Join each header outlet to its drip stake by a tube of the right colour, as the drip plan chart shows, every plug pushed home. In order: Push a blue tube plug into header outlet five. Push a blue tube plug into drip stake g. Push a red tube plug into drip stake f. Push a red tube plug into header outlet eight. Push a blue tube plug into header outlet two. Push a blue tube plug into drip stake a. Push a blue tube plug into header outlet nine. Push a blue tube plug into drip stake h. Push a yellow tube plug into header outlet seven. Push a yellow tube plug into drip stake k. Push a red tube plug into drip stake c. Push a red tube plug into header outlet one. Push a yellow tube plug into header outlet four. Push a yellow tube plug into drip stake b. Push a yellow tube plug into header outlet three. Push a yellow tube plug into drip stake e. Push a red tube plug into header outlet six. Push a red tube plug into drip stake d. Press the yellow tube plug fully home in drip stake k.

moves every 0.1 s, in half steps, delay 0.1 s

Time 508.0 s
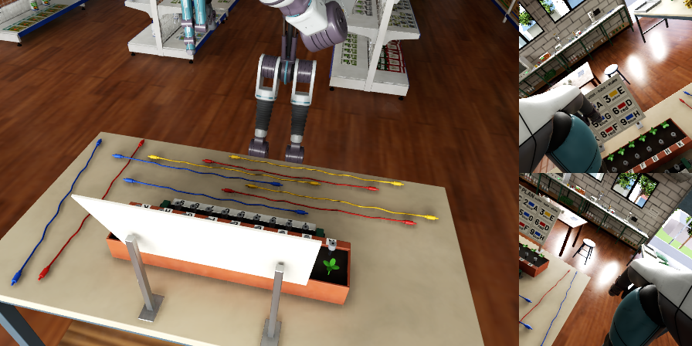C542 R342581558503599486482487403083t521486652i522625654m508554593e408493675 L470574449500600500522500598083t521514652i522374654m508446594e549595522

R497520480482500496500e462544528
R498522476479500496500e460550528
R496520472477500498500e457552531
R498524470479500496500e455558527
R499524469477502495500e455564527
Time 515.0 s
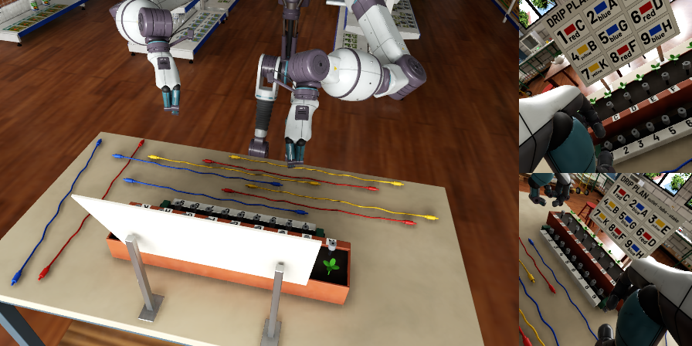C542 R440653496500600500523500403013t524535633i526581635m508554593e379626619 L529661448500600500508500600012t524465633i526421635m508446593e624638534

Rt500501500i500501500m500500501 L561588500500496500500t500499500i500501500
R499500499501500499500m500500501 L558588500500496500500t500499500i500501500e546524538
L555588500500496500500i500498500e542522534
L551588499500496500500i500499500e535524533
L538592500e522528532
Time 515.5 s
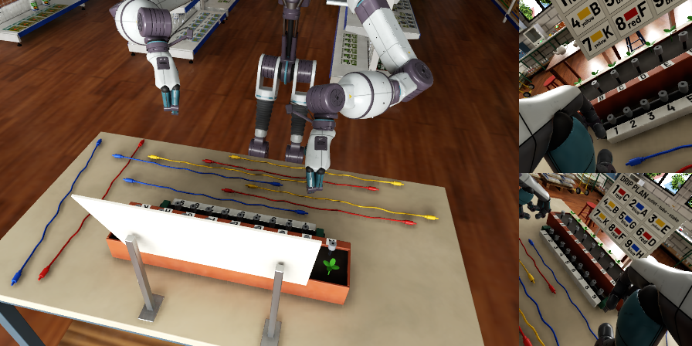C542 R440653496501600500523500403012t524536633i526582635m508554593e379626619 L544685448500600500504500600009t524463633i526421635m508446593e636645544

L525582499e512524525
L511562500
R499504501 L504546501
L500520500
hold
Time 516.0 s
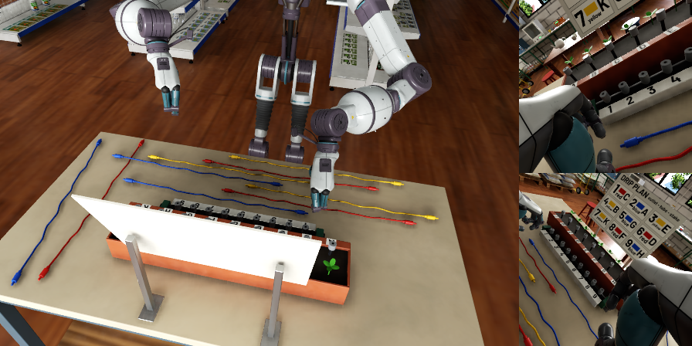C542 R439653496501600500523500403012t524536633i526582635m508554593e379626619 L549702448500600500504500600009t524463633i526421635m508446593e639651550

hold
hold
L499500499500506500500
L497502497500516500500
L497504494500526500500
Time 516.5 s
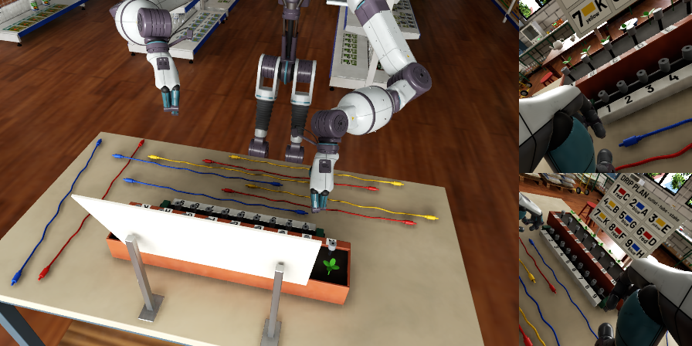C542 R439653496501600500523500403012t524536633i526582635m508554593e379626619 L549703448500600500507500600009t524463633i526421635m508446593e639652550

L497506494500534500500
L497506494500538500500
L496504493500538503500
L496504493500538503500
L496504493500538503500e510476490
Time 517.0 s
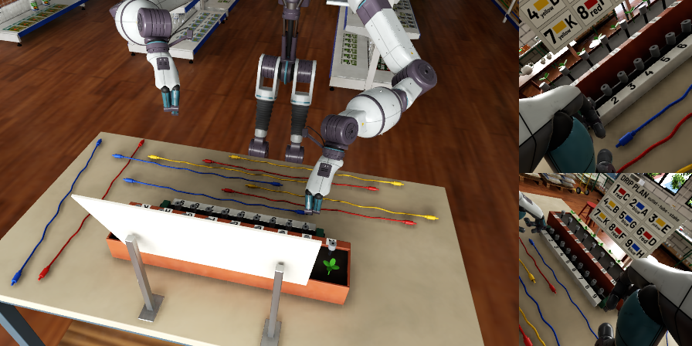C542 R439653496501600500523500403012t524536633i526582635m508554593e379626619 L548704446500600500538500593009t524463633i526421635m508446593e642648549

L496506493501538501500
L497504492501538501500
L497508494501538501500
L497506494500538503500
L496502493500538503500
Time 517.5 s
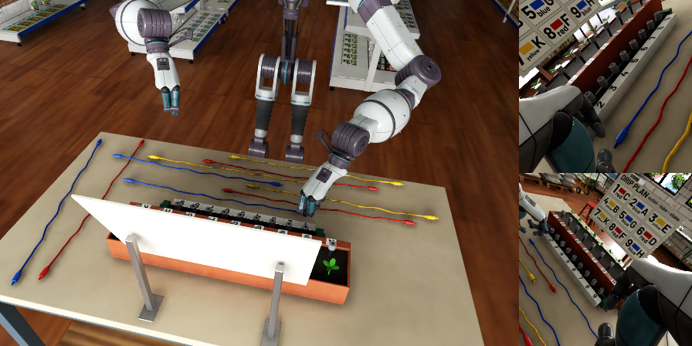C542 R439653496501600500523500403012t524536633i526582635m508554593e379626619 L546706445500600500568500573009t524463633i526421635m508446593e643643546

L496504493501538501500
L494506494500538500500
L494506494500538500500
L496506493501538499500
L496506493503536500500
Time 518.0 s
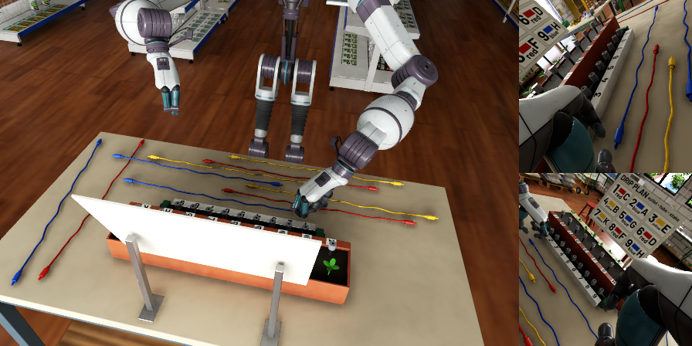C542 R439653496500600500523500403012t524536633i526582635m508554593e379626619 L545708443500600500589500545009t524463633i526421635m508446593e638642543

L496512496501526501500
L499516499500516500500
L500518500500508500500
L501512499
L501508499
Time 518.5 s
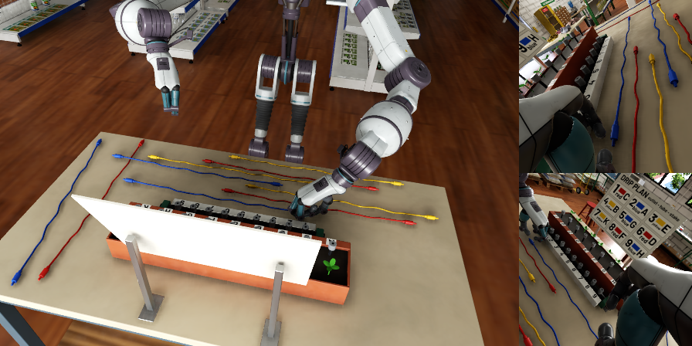C542 R439653496501600500523500403012t524536633i526582635m508554593e379626619 L545711442500600500596500528009t524463633i526421635m508446593e631642540

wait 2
Lm500500501
L500504500
L500508500
L500512500
L500500500500500500500m501499500
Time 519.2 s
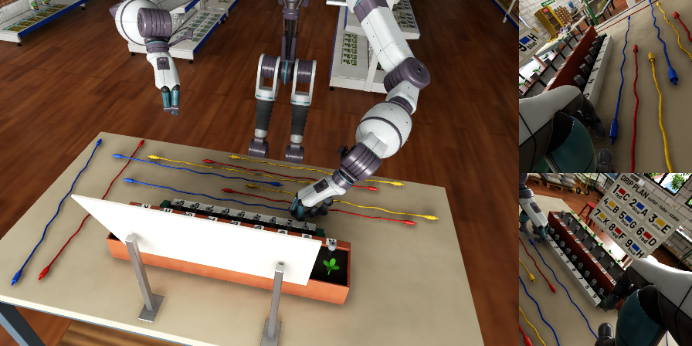C542 R439653496501600500523500403012t524536633i526582635m508554593e379626619 L545712442499600500596501529009t524463633i526421635m508446593e631643540

hold
hold
hold
hold
hold
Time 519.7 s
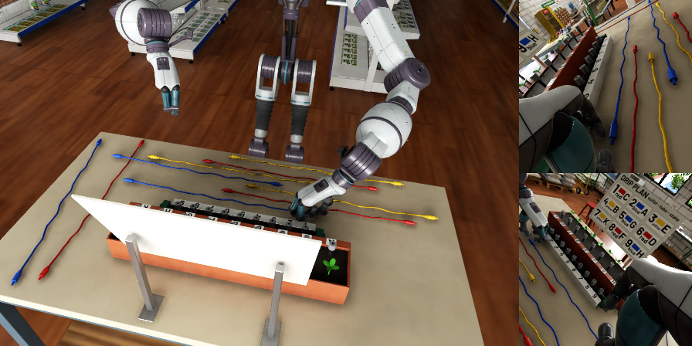C542 R439653496501600500523500403012t524536633i526582635m508554593e379626619 L545712443499600499596501528009t524463633i526421635m509446593e631643540

L497500500503496497500
L496500504503492497500m499500501
L499500510501484499500
L500502517500478500500
L502500518500474500500
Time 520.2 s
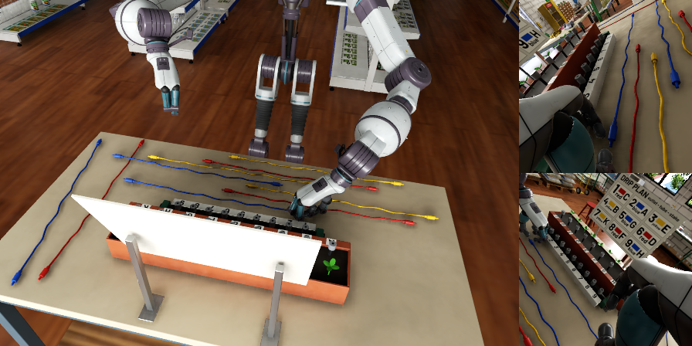C542 R439653496501600500523500403012t524536633i526582635m508554593e379626619 L544712444500600501594499534009t524463633i526421635m508445593e633643541

L500500517500470500500
L499500513500466500500m500500499
L499502513500464500500
L497502511500464500500
L497500511499462499500
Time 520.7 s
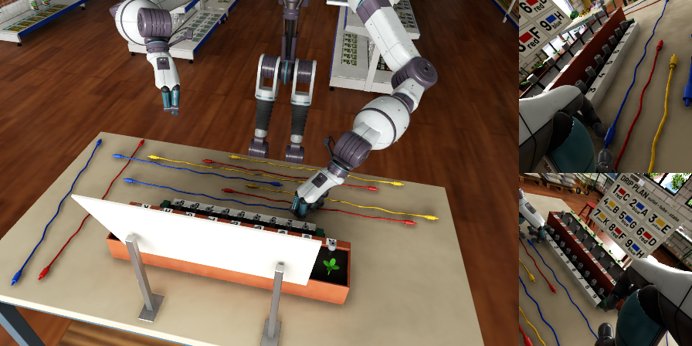C542 R439653496501600500523500403012t524536633i526582635m508554593e379626619 L544712448500600501580499560009t524463633i526421635m508445593e640645546

L497498511499462499500
L497502511500462500500
L496500507500462500500
L494500506499462499500
L496500504499464499500
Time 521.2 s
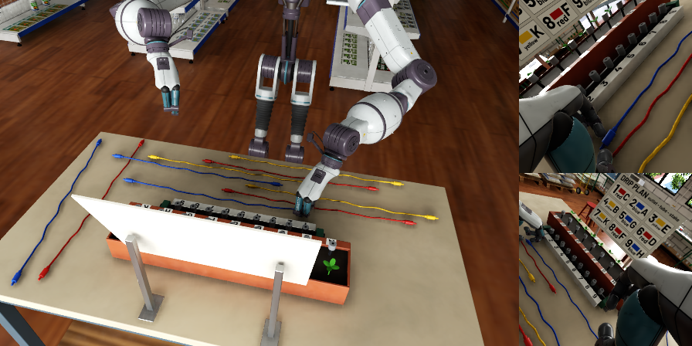C542 R439653496501600500523500403012t524536633i526582635m508554593e379626619 L544712450500600502554499584009t524463633i526421635m508445593e642649550

L496502504499464499500e486516506
L494500503499462499500
L494500503499462499500
L496502502500464497500
L499504499500470497500
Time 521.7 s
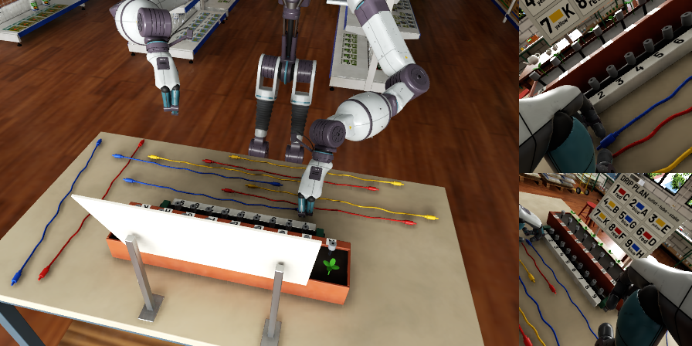C542 R439653496501600500523500403012t524536633i526582635m508554593e379626619 L542712451499600501522500598009t524463633i526421635m508445593e637654552

L500504494500480500500
L503506494500490500500
L501504496500496497500
hold
hold
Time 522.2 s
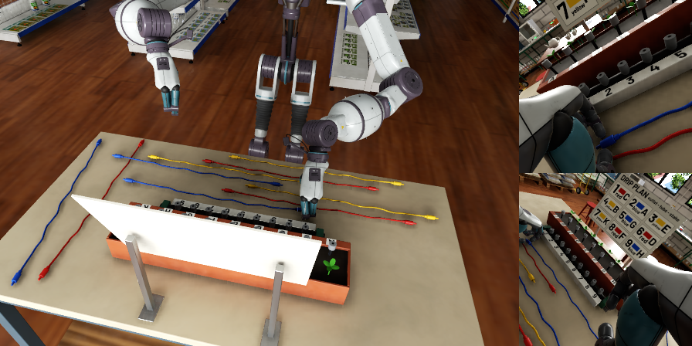C542 R439653496501600500523500403012t524536633i526582635m508554593e379626619 L543713450499600501506499600009t524463633i526421635m508445593e633657552

L500500500500500500500
hold
L500504500
L500508500
L500510500
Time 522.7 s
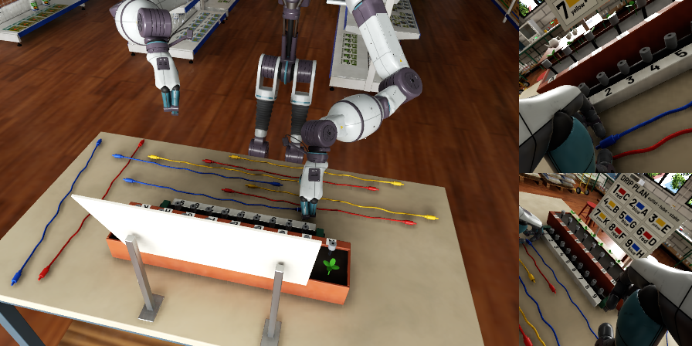C542 R439653496501600500523500403012t524536633i526582635m508554593e379626619 L543713450500600501505499600009t524463633i526421635m508445593e633657552

L500514500
L500500500t501500501
hold
hold
hold
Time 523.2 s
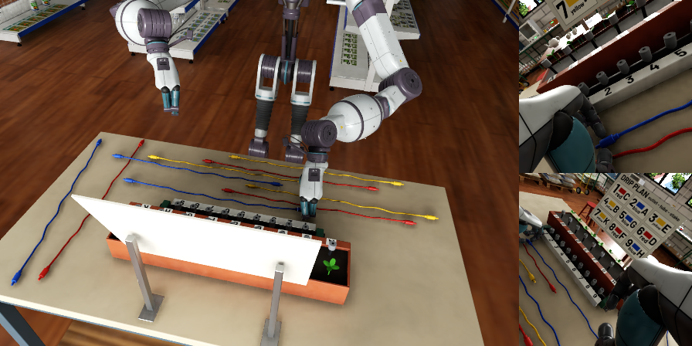C542 R439653496501600500523500403012t524536633i526582635m508554593e379626619 L543713450500600501505499600009t524463633i526421635m508445593e633657552

Lt501500501
hold
L499504499
L499508499
L500510500497502500500
L500500500500500500500
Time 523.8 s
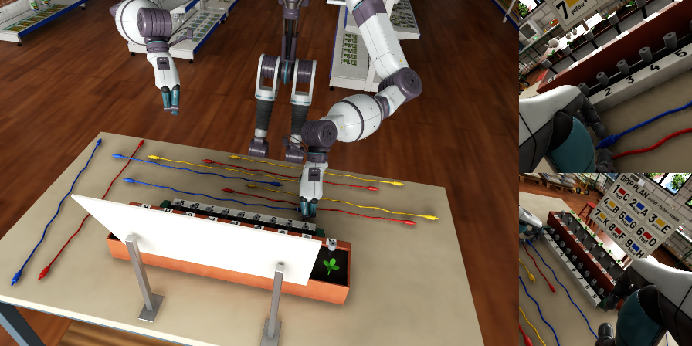C542 R439653497501600500523500403012t524536633i526582635m508554593e379626619 L542713450500600501506499600009t524463633i526421635m508445593e633657552

L500500500500500500500
Lt501501501
hold
hold
hold
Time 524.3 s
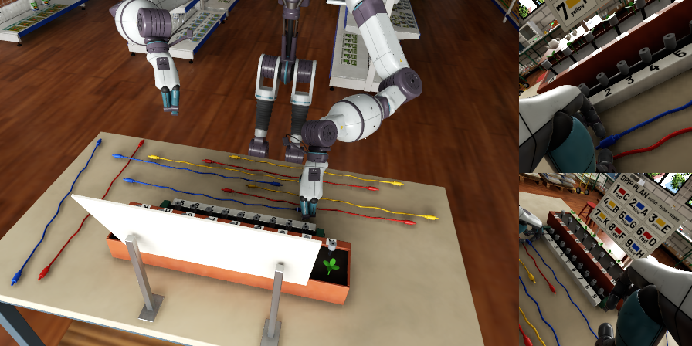C542 R439653496501600500523500403012t524536633i526582635m508554593e379626619 L543713450500600500506500600009t525463634i526421635m508445593e633657552

hold
L499506499
L500508500499500499500
L500500500500500500500
L500500500500500500500
Lt500501501
hold
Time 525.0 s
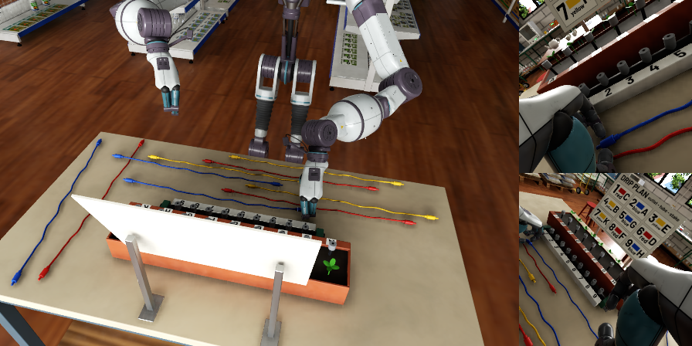C542 R439653496501600500523500403012t524536633i526582635m508554593e379626619 L543713450500600500506500600009t525463634i526421635m508445593e633657552

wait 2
Lt499500500
L497504500499498499500t499496499i500503500
L497506500t499495499i500505500
Lt500495500
L501504499500500500500i501505500
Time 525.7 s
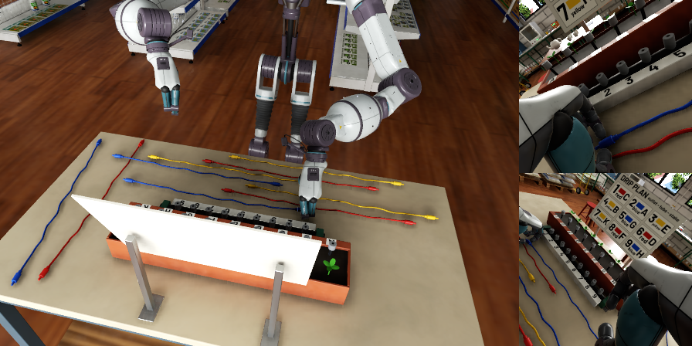C542 R439653496501600500523500403012t524536633i526582635m508554593e379626619 L542713450500600500505500600006t523461633i526423635m508446593e633658552

Li501505500
Lt501502500i501505500
Li500505500
Li500505500
Lt501497500i500502499
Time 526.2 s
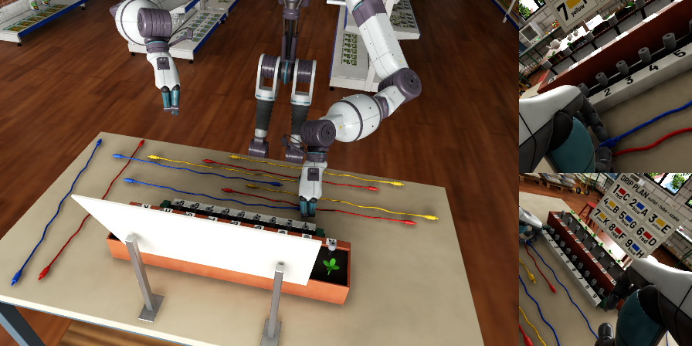C542 R439653496501600500523500403012t524536633i526582635m508554593e379626619 L542713450500600500505500600001t524460633i527430635m508446593e633658552

Lt501490497i501506496m500500497
L499502501t502485495i502511493m500501496
R506498500499498501500 L500496500t502485494i502512493
R513494498496494504500 L497488500m500500496
R524490498495488509500 L493470502502500504500t503486494i503513492m501500496
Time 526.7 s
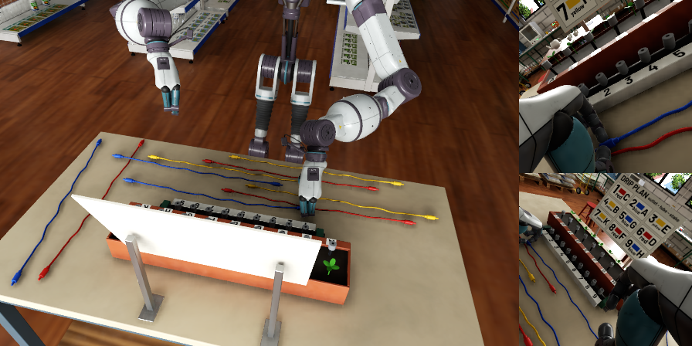C542 R440653497500600500523500403012t524536633i526582635m508554593e379626619 L542713451500600500505500600000t523458633i527432636m508446589e633658552

R533488501492482512500 L487454507502502510500m501500496
R540486502489480514500 L482444513505504518500t502486494m500500496
R541484503489480514500 L475444518508506527500
R542484502489478514500 L471448519509506531500m500500496
R542486502489478514500 L471454516511508535500e521496509
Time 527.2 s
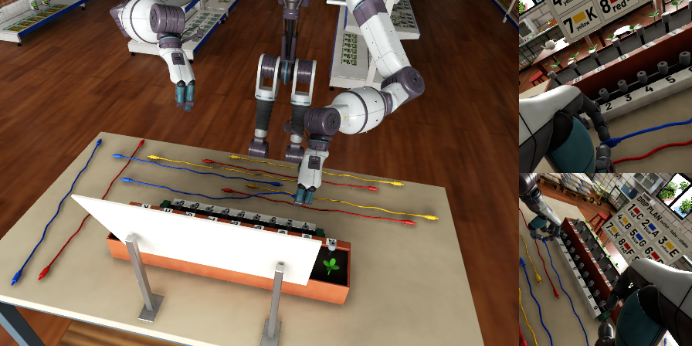C542 R448649496490599491538495408012t524536633i526582635m508554593e380626616 L537701453488599503508498600000t524456633i531432636m509446583e635656552

R542486499489478514500 L469456518511508538500m500499497e520498511
R541484500489478514500 L472454518511508538500
R542484502489478514500 L471456519511508538500
R541486503489480514500 L468458519511508538500
R541484500489480514500 L464462521511508538500
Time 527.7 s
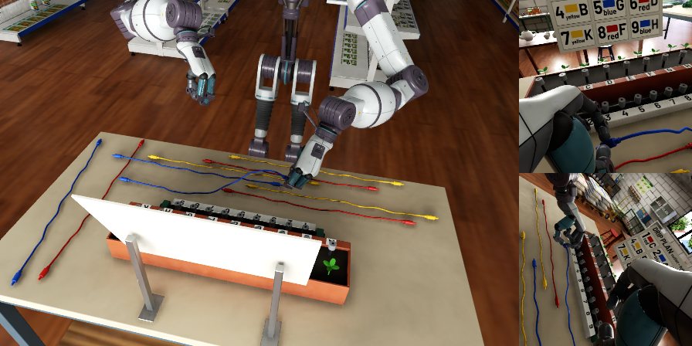C542 R459645496480595477557493418012t524536633i526582635m508554593e382626611 L528688459457590513517493598000t524456633i531432636m509445579e640656555

R541486500489478514500 L461464524511508538500
R541486500489478514500 L460466525511506538500
R540484502488478513500 L458468526511506538500
R540484502488478513500 L455470527511508538500
R540486502489478514500 L455470527511508538500
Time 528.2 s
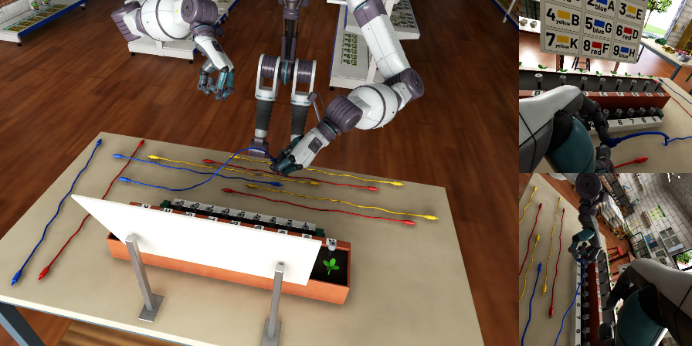C542 R470640496473589462573493432012t524536633i526582635m508554593e385626606 L516677465432569524526492596000t524456633i531432636m509445579e639661560

R540488502489478514500 L455470527511508538500
R540486499490480513500 L455472527511508538500
R540488499490480513500 L454472528511508538500
R537492496490482513500 L453472529511508538500
R531504488493486510500 L451470528509508537500t503486493m500499499
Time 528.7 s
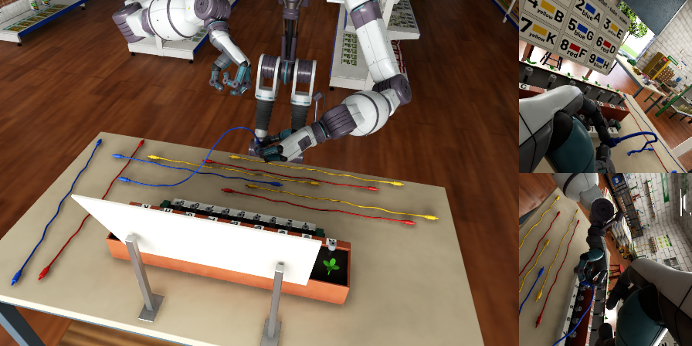C542 R480636495471580448585498448012t524536633i526582635m508554593e388626600 L504667473415540536536493593000t524456633i531432636m509445579e631670565

R528514477496490504500 L451472528511508535500
R523524467 L454474525511506535500
R517530461 L458476524509506534500
R516532463500500500500e519512477 L469482518506504525500
R515526467e518508478 L480488512505504515500
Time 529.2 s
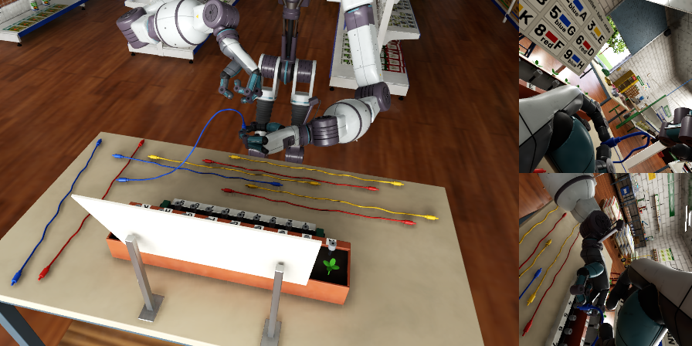C542 R487640488471577444589500455012t524536633i526582635m508554593e393629594 L491658481410508544544498590000t524456633i531432636m509444579e616681571

R514518474 L490494507503502508500
R510514484
R504508493
hold
hold
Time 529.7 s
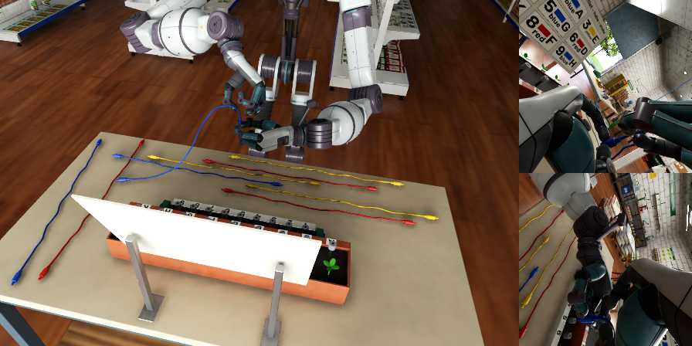C542 R490645482471577444589500455012t524536633i526582635m508554593e396630590 L489656482411500545545500589000t524456633i531432636m509444579e612683573

hold
hold
hold
hold
hold
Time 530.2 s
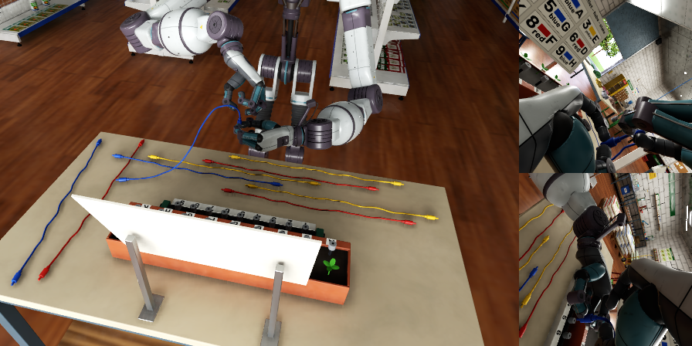C542 R490645482471577443589500455012t524536633i526582635m508554593e396630591 L489656482411500545545499589000t524456633i531432636m509444579e612683573

R499506499497500500500
R500514497494500500500
R501522496490498499500
R500526494487498499500
R498530493486498500500
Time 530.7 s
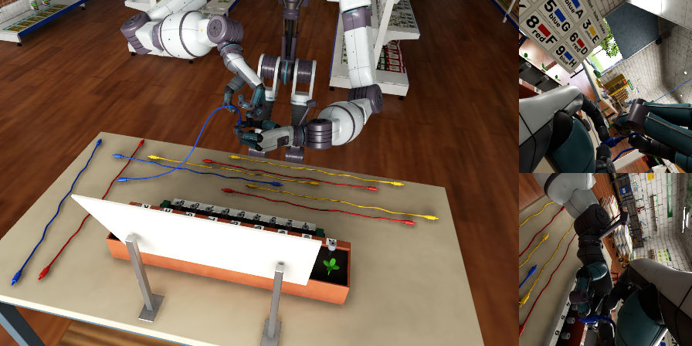C542 R490647482472575440589498455012t524536633i526582635m508554593e396633592 L489656482411500545545499589000t524456633i531432636m509444579e612683573

R500528494486500500500
R500524497487500499500
R500518497490498499500
R499510499
hold
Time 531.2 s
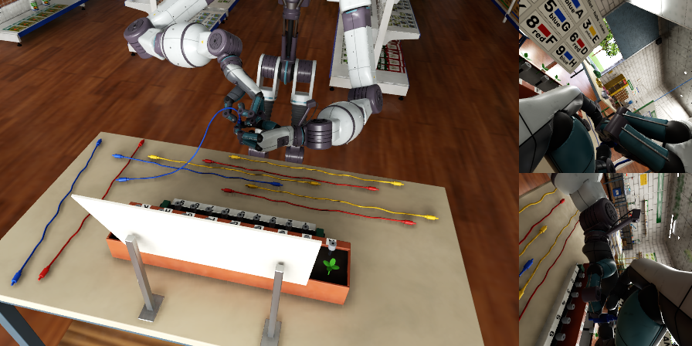C542 R490653480473568432590493457012t524536633i526582635m508554593e396639598 L489657482411500545545499589000t524456633i531432636m509444579e612683573

hold
hold
hold
hold
hold
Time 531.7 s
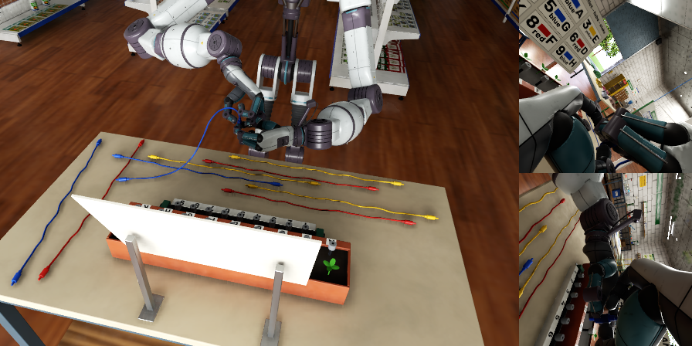C542 R490654480473567431590492457012t524536633i526582635m508554593e396639598 L489656482411500545545500589000t524456633i531432636m509444579e612683573

Ri500499500
Rt500504500i500496500
Ri500495500
Rt500504500i500495500
Rt500497500i501495500
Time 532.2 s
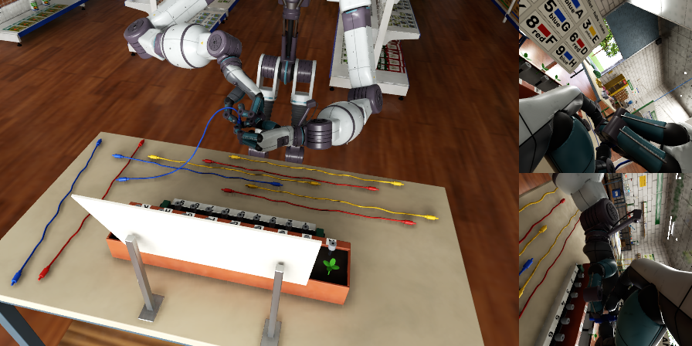C542 R490654480473567431590492457008t524538633i526579635m508554593e396639598 L489656482411500545545500589000t524456633i531432636m509444579e612683573

Ri501495500 L500500500
Ri501495500
Ri500495500 Lt504486492i499513493
Ri500495500
Ri500495500
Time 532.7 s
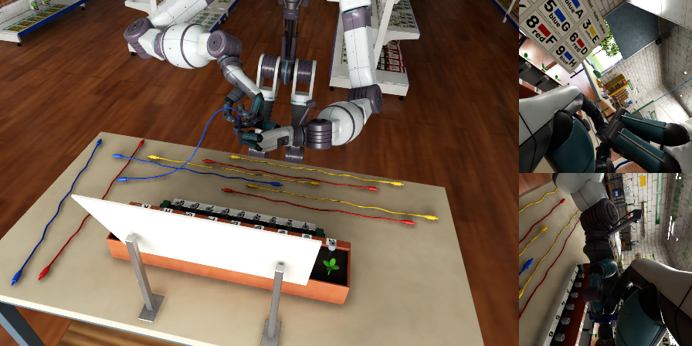C542 R490654480473568431590492457007t524535633i527571635m508554592e396639598 L489657482411500545545500589000t524456633i532432636m509444579e612683573

Ri501495500
Ri501495500
Ri501495499
Rt500501500i500499499
Rt501508497i501494496m500500498
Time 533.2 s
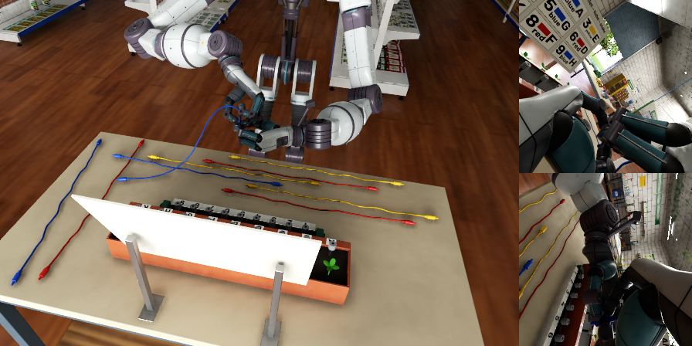C542 R491654480473567431590492457005t524535633i528567636m508554593e396639598 L488657482411500545545499589000t525456633i536433636m509444579e612683573

Rt501513495i502489493m500499496 Lt504485492i494513492
Rt502516494i503485492
Rm500500496
Ri503486493m500500496
Rt502515494i503486493m500500496
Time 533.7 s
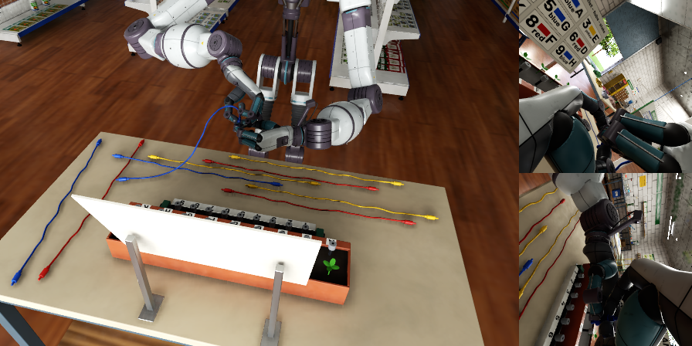C542 R491654480473568431590492457001t524538633i528565634m508554590e396639598 L488657482411500545545499589000t524456634i534433636m509444579e612683573

Rm500500496 Lt506485491
Rt501516493i503485492m500500496
hold
Rm500500496
hold
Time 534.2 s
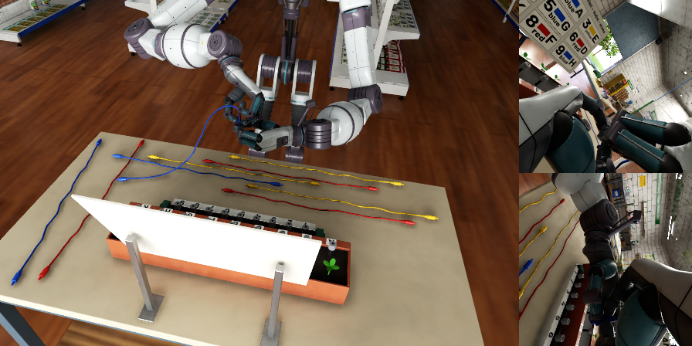C542 R491654480473568431590492457001t524538633i528565635m509555585e396639598 L488657482411500545545500589000t525457634i534433636m509444579e612683573

hold
Rm500500496
hold
Lt505487492
Lt502494497i497506497
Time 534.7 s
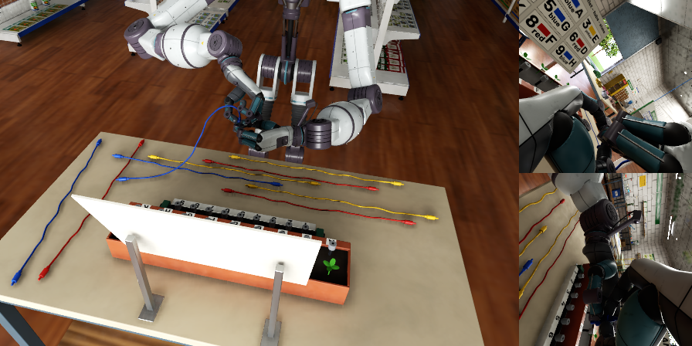C542 R491654480473568431590492457001t524538633i528565635m509556581e396639598 L488657482411500545545500589000t525457634i534433636m509444579e612683573

Lt500501500i500500501
Li501499500
hold
Lt501501500i501499499
Lt500502499i499497499m500501503
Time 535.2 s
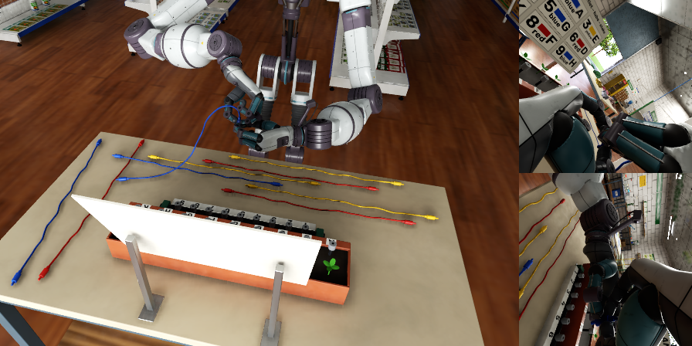C542 R490654480473568431590492457001t524538633i528565635m509556580e396639598 L488656482411500545545500589000t524458634i535431637m509444579e612683573

Lt500506500i495492499m500502508
Lt500510499i492488499m500502509
Lt501511500i493489499m500501509
Lt500504500i495495500m500500506
Lt500499500m500499504
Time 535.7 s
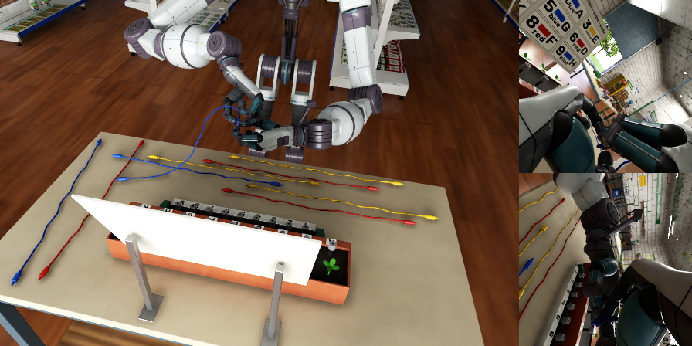C542 R490654480473568431590492457001t523538633i528564635m509556580e396639599 L489656482411500545545500589014t524467633i528419635m509446588e612683573

Lt500496500i499501500m500499503
hold
hold
R500496497 L506502497
R501492496500502500500 L513502493
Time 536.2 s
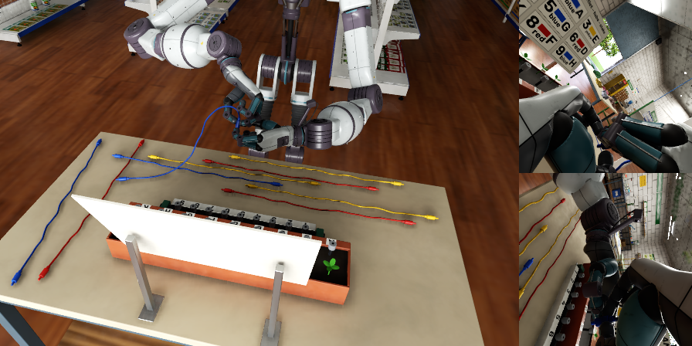C542 R490654480473568431590492457001t523538633i528564635m509556580e396639599 L489656482411500545545500589013t524465633i526418635m509445593e612683573

R502494483501506499500 L528506485
R502502466503510497500 L543510478499500499500
R504518443503518497500 L560516469497502494500
R505534425504524496500 L573518461496502490500e541474481
R508546414503526494500 L582522457493504487500
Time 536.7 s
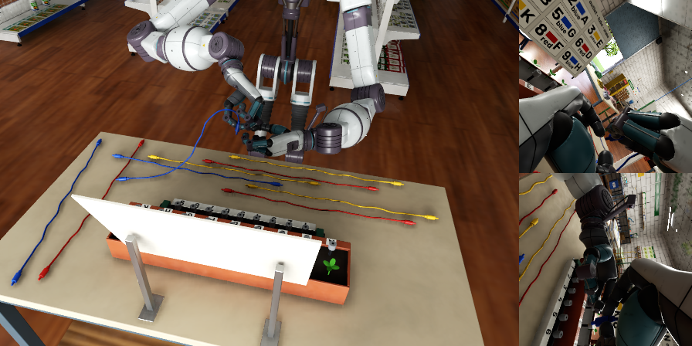C542 R490654473469569435586491450001t523538633i528564635m509556580e401641593 L497659478411502545545500589013t524465633i526418635m509445593e616682573

R506550409503528494500 L588526457491504483500
R505554411503528494500 L588530457490504482500
R503548409503528494500 L589526455490504482500
R505548411503528494500t503517493i503485491m500500499e578516450 L588526454490504482500
R505552416501526496500e577512451 L589528455490504482500
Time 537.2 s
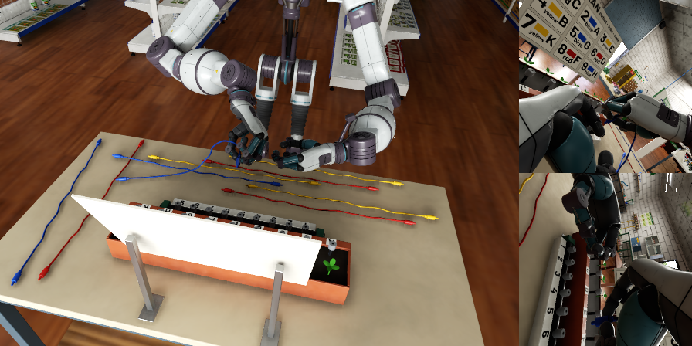C542 R491668450458574447570489430001t523538633i528564635m509556580e421649580 L521666466414518547548500588013t524465633i526418635m509445593e627674567

R503556431500520497500 L589528455490504482500
R500558445500514497500 L588526457490504482500
R496556463499508499500 L582522460491504483500
R497556477 L575522461491504483500
R497548489 L559520470494504486500
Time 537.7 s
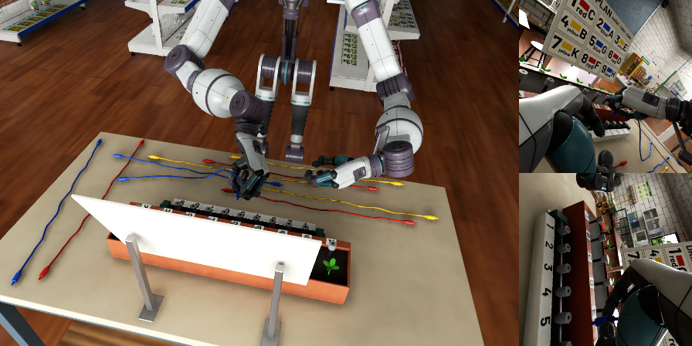C542 R491682433453577457557489419001t523538633i528564635m509556579e437652571 L545674455419535547551500586013t524465633i526418635m509445593e634665560

R498532493 L541512481496502490500
R500514497 L520508491
hold
L500500500
hold
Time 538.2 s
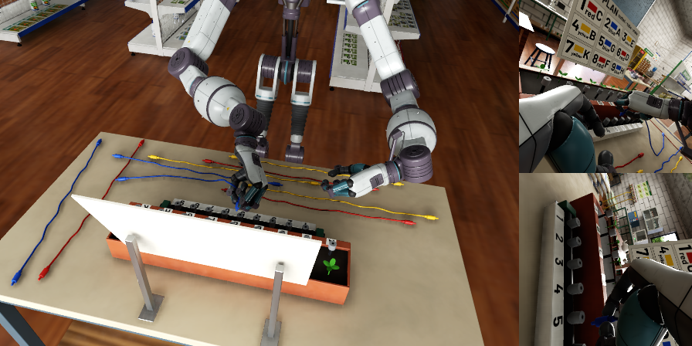C542 R491690431453576456557489419001t523538633i528564635m509556579e440655572 L554678450423543547552500585013t524465633i526418635m509445593e635660556

hold
hold
hold
hold
R500500497504500493500
